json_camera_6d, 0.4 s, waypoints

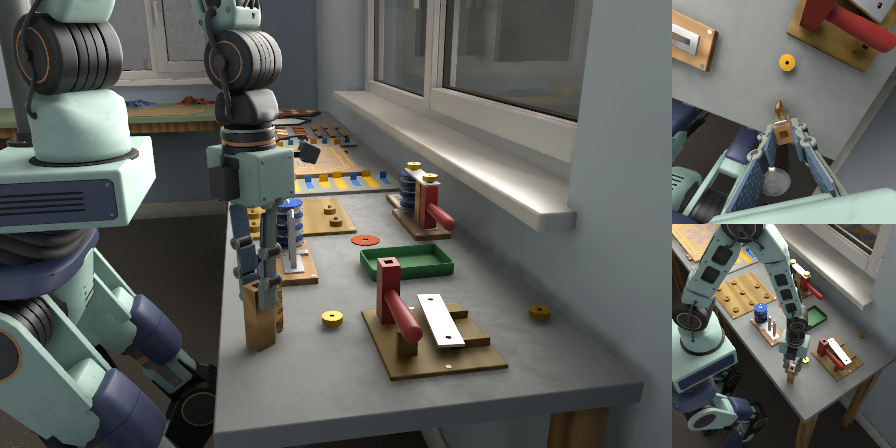R -101 82 712, 1 95 31, 74 20 -64, 24. Base. Camera 384, -1 -95 -33
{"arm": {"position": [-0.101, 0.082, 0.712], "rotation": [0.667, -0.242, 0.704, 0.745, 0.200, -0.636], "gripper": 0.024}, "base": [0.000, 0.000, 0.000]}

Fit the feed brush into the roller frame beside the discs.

{"arm": {"position": [-0.100, -0.016, 0.706], "rotation": [0.477, -0.286, 0.831, 0.879, 0.140, -0.456], "gripper": 0.017}, "base": [0.000, 0.000, 0.000]}
